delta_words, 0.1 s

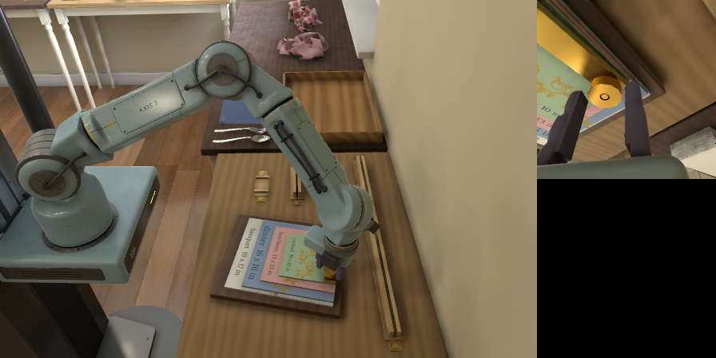R 119 750 556, 0 100 -1, 77 -1 -64, 39. Base. Camera 819, -2 65 76, 100 4 0

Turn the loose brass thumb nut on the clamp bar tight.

R right 3 away 8 ccw 28 B500500500
